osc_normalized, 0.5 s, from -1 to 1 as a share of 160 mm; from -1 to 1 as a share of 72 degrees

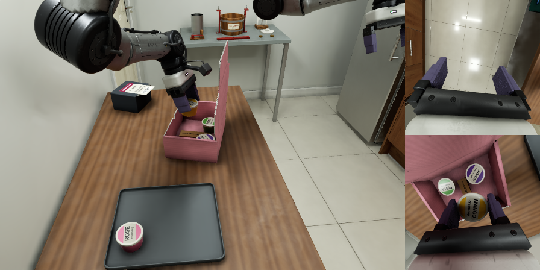R -55 -85 999, 33 1 -95, 4 -100 0, 57. L 451 219 1140, 33 -30 -89, -86 -49 -15, 94. Base. Camera 284 -740 1401, -34 74 -58, 92 40 -1

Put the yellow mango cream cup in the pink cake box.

[-0.140, 0.411, -0.133, -0.001, -0.002, 0.135, -0.18, 0.000, 0.000, 0.000, 0.000, 0.000, 0.000, -1.00, 0.000, 0.000, 0.000]
